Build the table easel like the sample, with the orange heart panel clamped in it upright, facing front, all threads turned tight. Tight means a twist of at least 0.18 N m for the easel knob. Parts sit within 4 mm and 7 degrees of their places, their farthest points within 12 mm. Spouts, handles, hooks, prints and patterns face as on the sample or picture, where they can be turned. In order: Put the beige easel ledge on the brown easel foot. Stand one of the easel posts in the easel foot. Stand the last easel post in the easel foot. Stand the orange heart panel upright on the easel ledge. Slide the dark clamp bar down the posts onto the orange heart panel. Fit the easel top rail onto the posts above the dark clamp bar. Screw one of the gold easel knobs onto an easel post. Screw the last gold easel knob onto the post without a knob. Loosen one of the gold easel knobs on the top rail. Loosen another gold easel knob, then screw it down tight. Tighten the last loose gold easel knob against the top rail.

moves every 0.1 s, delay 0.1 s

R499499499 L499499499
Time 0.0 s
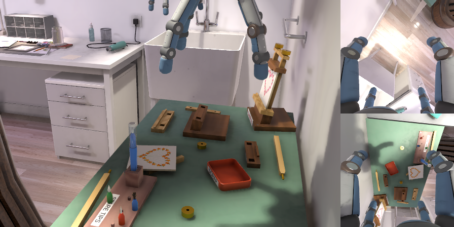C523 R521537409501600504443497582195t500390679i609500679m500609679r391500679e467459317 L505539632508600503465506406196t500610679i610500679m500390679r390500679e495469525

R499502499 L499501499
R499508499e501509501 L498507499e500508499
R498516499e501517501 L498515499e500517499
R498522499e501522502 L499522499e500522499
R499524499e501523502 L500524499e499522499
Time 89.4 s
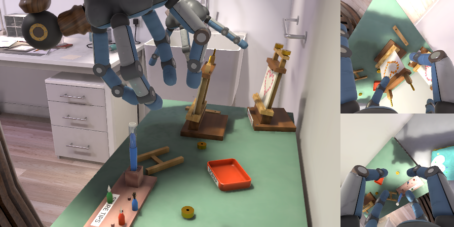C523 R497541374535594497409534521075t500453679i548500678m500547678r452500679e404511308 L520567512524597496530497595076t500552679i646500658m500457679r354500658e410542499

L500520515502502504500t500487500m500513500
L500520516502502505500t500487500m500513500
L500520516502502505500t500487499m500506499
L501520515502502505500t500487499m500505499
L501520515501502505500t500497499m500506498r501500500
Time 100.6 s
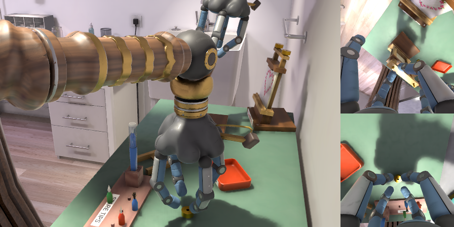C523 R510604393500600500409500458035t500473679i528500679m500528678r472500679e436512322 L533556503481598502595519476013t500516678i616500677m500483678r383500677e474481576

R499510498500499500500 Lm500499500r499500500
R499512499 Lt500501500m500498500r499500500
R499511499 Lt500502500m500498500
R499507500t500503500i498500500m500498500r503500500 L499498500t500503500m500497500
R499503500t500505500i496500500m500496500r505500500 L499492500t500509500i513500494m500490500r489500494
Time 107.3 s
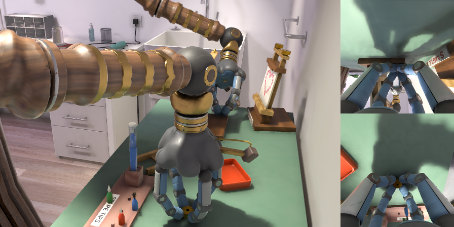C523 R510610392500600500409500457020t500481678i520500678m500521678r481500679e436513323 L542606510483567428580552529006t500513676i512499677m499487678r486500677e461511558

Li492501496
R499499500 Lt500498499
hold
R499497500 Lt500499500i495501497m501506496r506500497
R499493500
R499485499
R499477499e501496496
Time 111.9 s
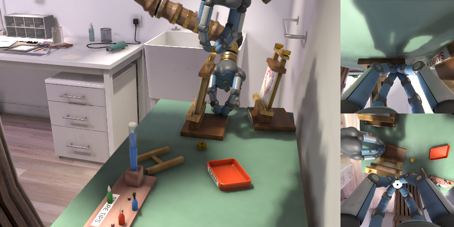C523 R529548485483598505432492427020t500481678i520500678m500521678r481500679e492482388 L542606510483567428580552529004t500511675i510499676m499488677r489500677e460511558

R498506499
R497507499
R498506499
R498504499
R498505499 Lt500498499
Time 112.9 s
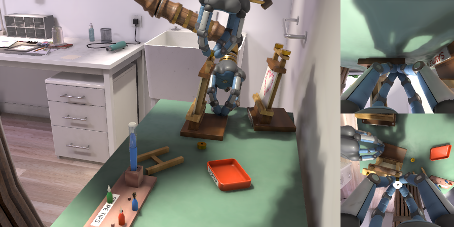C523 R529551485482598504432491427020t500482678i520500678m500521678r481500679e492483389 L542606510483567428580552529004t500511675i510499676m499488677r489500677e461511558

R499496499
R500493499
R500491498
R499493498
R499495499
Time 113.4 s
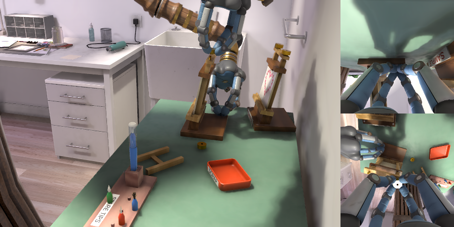C523 R529549484482598504432490427020t500481678i520500678m500521678r481500679e492482389 L542606510483567428580552529004t500511675i510499676m499488677r489500677e460511558

hold
hold
hold
R499501499
R498502499
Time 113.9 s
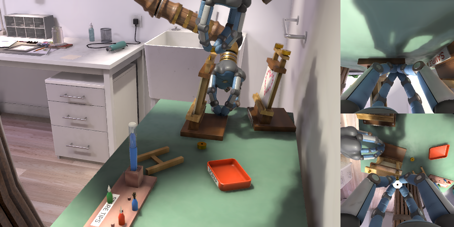C523 R529548485482598504432490427020t500481678i520500678m500521678r481500679e492482389 L542606510483567428580552529004t500511675i510499676m499488677r489500677e460511558

R498505499
R498506499
R497507500
R497507500
R498505499i489501494m499491496r512499494
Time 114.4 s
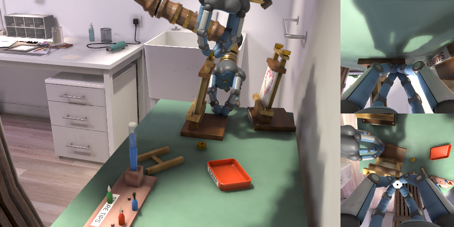C523 R528552485482598504432490427020t500481678i520500678m500521678r481500679e492483390 L542606510483567428580552529004t500511675i510499676m499488677r489500677e460511558

R499503499
hold
hold
R498500499499507499500
R498499498498516499500
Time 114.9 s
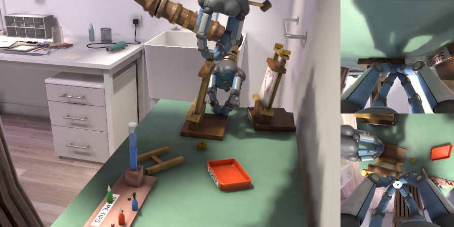C523 R529553485482598504431490428020t500482678i520500678m500521678r481500679e491484390 L542606510483567428580552529004t500511675i510499676m499488677r489500677e460511558

R498499498495529500500
R499500499493541501500
R499500500492546502500
R499500499492547502500
R499500499492547502500
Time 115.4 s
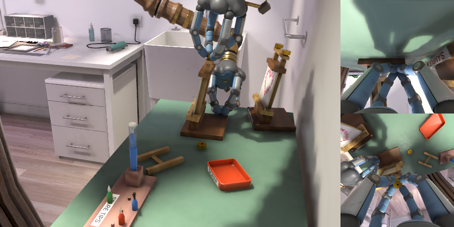C523 R529553485484599504401484498020t500482678i520500678m500521678r481500679e488490391 L542606510483567428580552529004t500511675i510499676m499488677r489500677e460511558

R498500499492548502500
R498499499492548502500
R498500499492547502500
R499500499492547502500
R498500499492548502500
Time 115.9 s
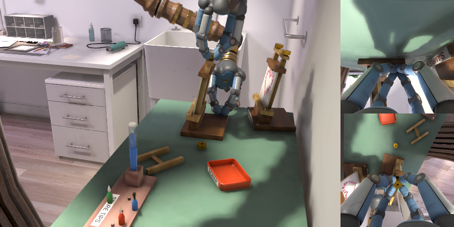C523 R529553484483599505440486579020t500482678i520500678m500521678r481500679e483496394 L542606510483567428580552529004t500511675i510499676m499488677r489500677e460511558

R498500499492549502500e495506509
R498500499491550503500
R499500499491550503500
R499500499492549502500
R499500499492549502500
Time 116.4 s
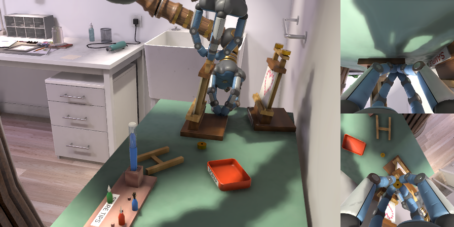C523 R528553484483598505530501596020t500482678i520500678m500521678r481500679e479501398 L542606510483567428580552529004t500511675i510499676m499488677r489500677e461511558

R498500499491550502500
R498500499491550502500e494505510
R499500499492549502500
R499500499492549502500
R498500499491550502500
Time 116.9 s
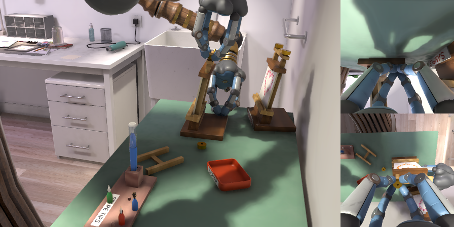C523 R528553484483598505591514539020t500482678i520500678m500521678r481500679e475505402 L542606510483567428580552529004t500511675i510499676m499488677r489500677e461511558

R498500499491550502500
R499500500492550502500
R499500500492549502500e495503510
R498500499491549502500
R499500499491550502500
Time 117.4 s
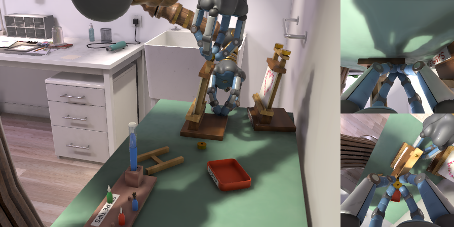C523 R528553484483598504577516439020t500482678i520500678m500521678r481500679e469509409 L542606510483567428580552529004t500511675i510499676m499488677r489500677e461511558

R499500500492550501500t500504498i494500497m499495498r507499497
R498500500492549501500t500501500i499500500m500499500r501500500
R498500499491548502500t500499500i501500500m500501500r499500500e496500509
R499500499492547502500t500498500i501500500m500502500r498500500e501498505
R500501499493543501500t500498499i502500499m499502499r498500499e502498502
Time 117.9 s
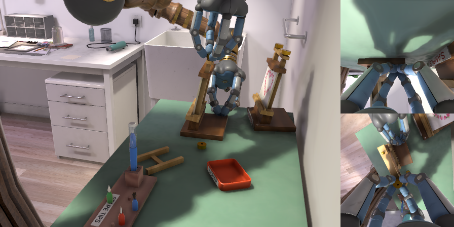C523 R528553485483598504504505400022t500480679i522500679m501522678r480501679e465511413 L542606510483567428580552529004t500511675i510499676m499488677r489500677e461511558

R499500499495527501500t500497500i503501500m499503500r497499500
R499498499498510500500t500491500i508501500m500508500r491499500
R499497500501498499500t500490501i508500501m500508501r490499501
R499498499502490499500e507496496
R499499499505473499500r496500500
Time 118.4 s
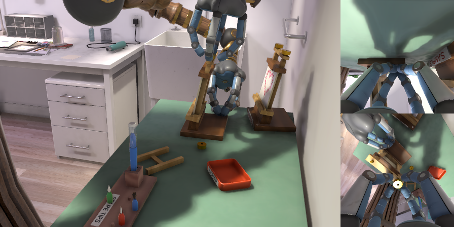C523 R528553485484599504478500403042t500470679i530500679m500531678r470500679e465511413 L542606510483567428580552529004t500511675i510499676m499488677r489500677e460511558

R500499499507457498500i502500500
R499499499508451498500
R498499499509450498500
R499499498509449498500
R499498498509449498500e513490489
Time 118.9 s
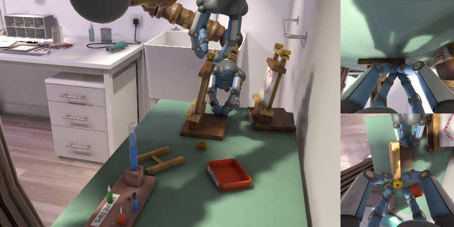C523 R528553485484599504555512417043t500469679i532500679m500532679r469500679e469509409 L542606510483567428580552529004t500511675i510499676m499488677r489500677e460511558

R499499499509449498500
R500499499509450498500
R500499499509450498500
R499499499509449498500
R498499499508450498500e512488491
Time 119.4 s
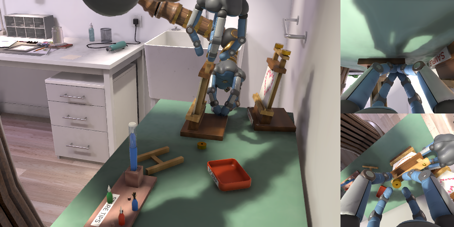C523 R528553485484599504598516511043t500469679i532500679m500532679r469500679e475505402 L542606510483567428580552529004t500511675i510499676m499488677r489500677e460511558

R499498499508451498500
R499499498508452498500
R499499499509452498500e514486491
R499498500509451498500e523473483
R500498500509449498500e532459479
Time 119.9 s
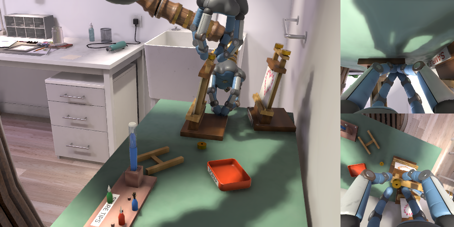C523 R528553485484599504556506582043t500469679i532500679m500532679r469500679e480500397 L542606510483567428580552529004t500511675i510499676m499488677r489500677e460511558

R500499498509449498500e532454481
R499499497508451499500e520467488
R499498498508453499500 L497501499
R498499500509454498500e506490500
R499499500509454498500
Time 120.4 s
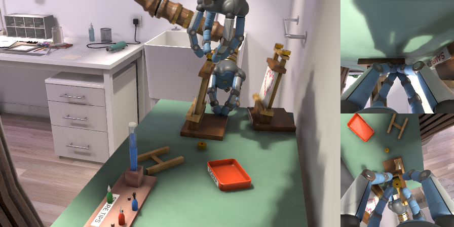C523 R528553484484599504458489590043t500469679i532500679m500532679r469500679e492482388 L542606510483567428580552529004t500511675i510499676m499488677r489500677e461511558

R499498499508454498500
R499499499508454498500
R499499499508454498500e505490501
R499499499508454498500
R499499499508454498500
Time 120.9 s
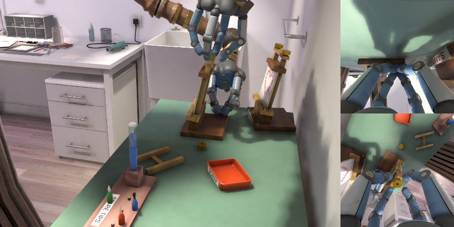C523 R528553485483598504406483531043t500469679i532500679m500532679r469500679e494478387 L542606510483567428580552529004t500511675i510499676m499488677r489500677e461511558

R499499499508454497500e504492501
R499499499508454497500
R498499499508454498500e506486501
R498499499508454498500e510476501
R500498498507461498500t500505500i496500500m500496500r504500500e509477501
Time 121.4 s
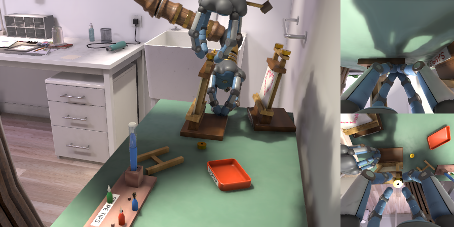C523 R528553485483599504417488445043t500469679i532500679m500532679r469500679e497473387 L542606510483567428580552529004t500511675i510499676m499488677r489500677e460511558

R500498498504480499500i495500500r505500500
R499499499501497500500t500505500m500495500r505500500
Rt500505500i495500500m500495500r505500500
R498499499500502500500t500505500i495500500m500495500r505500500
Rt500505500i495500500m500495500r505500500
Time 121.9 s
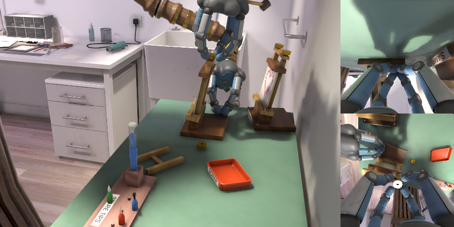C523 R529553485484599504434492425030t500476679i526500679m500526679r474500679e499467386 L542606510483567428580552529004t500511675i510499676m499488677r489500677e460511558

R499500499500501500500t500506500i495500500m500495500r505500500
R499500499t500505500i495500500m500495500r505500500
Rt500501500i495500500m500499500r506500500
R498499499499502500500t500502499i498500499m500498499r502500499
R498500499498509501500t500506497i494500497m500493497r505500497
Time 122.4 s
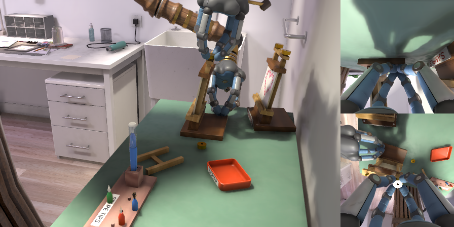C523 R528553485484599504432492427023t500480680i522500680m500523680r480500680e499467386 L542606510483567428580552529004t500511675i510499676m499488677r489500677e460511558

R499500499497519501500t500509495i490500494m500489494r509500494
R499500499495532501500t500510495i487500493m499486493r512499493
R499499498493543502500i487501493
R499499498492547502500
R499499499492547502500
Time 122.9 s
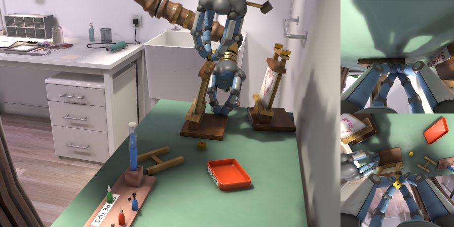C523 R529553484483598504403484484019t500482679i520499679m501521679r481501678e498471386 L542606510483567428580552529003t500511675i510499676m499488677r489500677e460511558

R499499499492547502500
R499499499492547502500e498506504
R498499499492547502500
R498499499492547502500
R498499499492547502500e497505504
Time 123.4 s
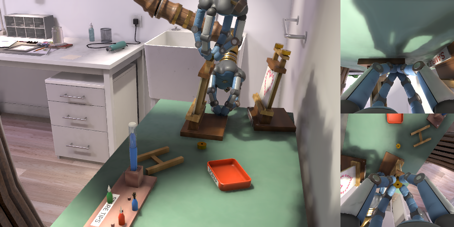C523 R528553484483599504422484561019t500482679i520500679m501521679r481501678e496475386 L542606510483567428580552529004t500511675i510499676m499488677r489500677e460511558

R499499499492546502500
R499499499492546502500
R498499499492547502500e497506504
R498499499492547502500
R499499499492547502500
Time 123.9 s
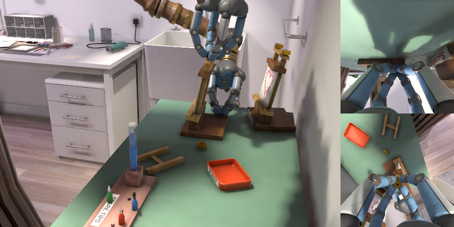C523 R528553484483599504500496600019t500482679i520500679m501521679r481501678e494479387 L542606510483567428580552529004t500511675i510499676m499488677r489500677e460511558

R499499499492547502500i488502494m498487494r511497495e496507504
R498499499492547502500
R498499499492547502500e496507504
R499499500493547502500
R499500500492547502500
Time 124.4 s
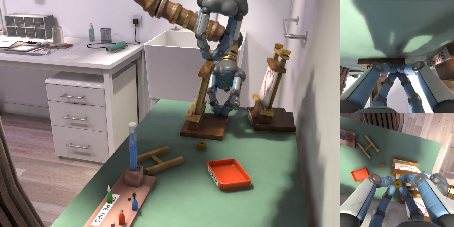C523 R528553484483598504578511561019t500482679i520500679m500521679r481500679e492483388 L542606510483567428580552529004t500511675i510499676m499488677r489500677e460511558

R498499499492547502500e496507506
R498499500492547501500
R499500499492547502500
R499500499492547502500e495507507
R499500499492547502500
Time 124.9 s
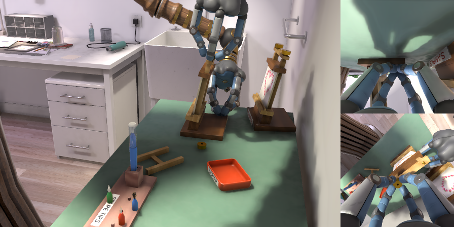C523 R528553484483598504592517466019t500482679i520500679m500521679r481500679e488489391 L542606510483567428580552529004t500511675i510499676m499488677r489500677e460511558

R499500499492547502500
R499499499492548502500t500507497i491501496m500490495r509499496e495508507
R499500500492549502500t500502499i497500499m500497499r503500499
R499500500492549501500t500499500i501500500m500501500r499500500e494508508
R499500499491549502500t500499500r499500500
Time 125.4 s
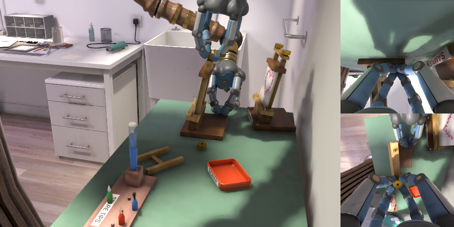C523 R528553485483598505527509404021t500481680i521500679m501522680r480500679e484495393 L542606510483567428580552529004t500511675i510499676m499488677r489500677e460511558

R499500499492548502500t500498499i502501499m499502499r498499499
R498500499494533501500t500498500m499502500r497499500e496504506
R498499499497514500500t500493500i505500500m499506500r494499500
R499498499500500499500t500489500i511500500m500510500r490500500
R499499499502492499500i509500501m500507500
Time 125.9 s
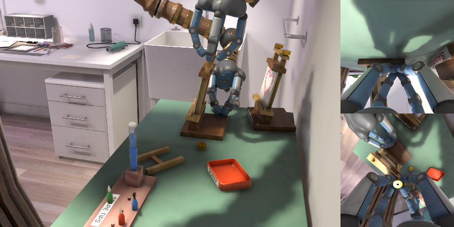C523 R528553485483599504478500402031t500476679i525500679m500526679r476499679e482498396 L542606510483567428580552529003t500511675i510499676m499488677r489500677e461511558

R499499499504478499500i505500500e514482493
R499498499506462498500e525466485
R500499498508453498500e522469488
R499499497509451499500
R499499498509452499500e507488498
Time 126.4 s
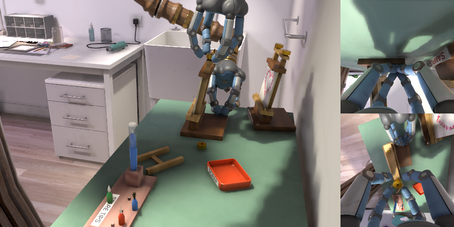C523 R528554485484599504538510408044t500468679i532500679m500531679r469500679e489488390 L542606510483567428580552529003t500511675i510499676m499488677r489500677e460511558

R499499499508453498500
R499499499508453498500e506489500
R498499499508454498500
R499498499508454498500e506489500
R499499499508454498500
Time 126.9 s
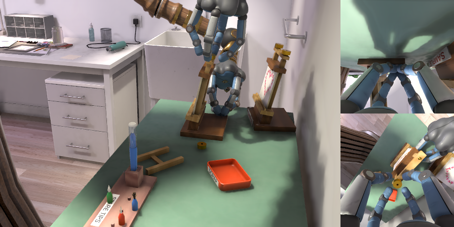C523 R528553484483599504595517475044t500468679i532500679m500531679r469500679e492483388 L542606510483567428580552529003t500511675i510499676m499488677r489500677e460511558

R500499498508454498500
R499499499508454498500e505491501
R499499499508454498500
R499499499508454498500
R499499499508454498500e504491502
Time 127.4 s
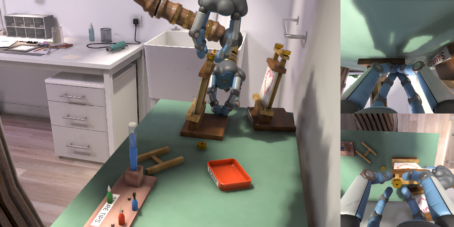C523 R528553484483599504579511560044t500468679i532500679m500531679r469500679e495478387 L542606510483567428580552529003t500511675i510499676m499488677r489500677e460511558

R499499499508454498500
R499499499508454498500
R498499499508454498500e503493503
R499499499508454497500
R499499499508454497500e504491503
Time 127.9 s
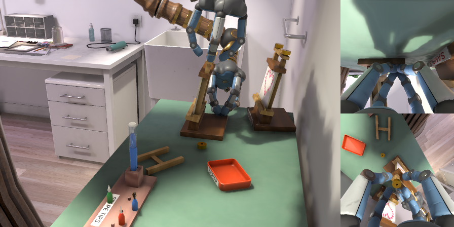C523 R528553484483598505503496600044t500468679i532500679m500531679r469500679e496475386 L542606510483567428580552529003t500511675i510499676m499488677r489500677e460511558

R498500499507454498500
R499498499508454498500
R499499499508453498500e503493503
R499499499508454497500
R499499499508454498500
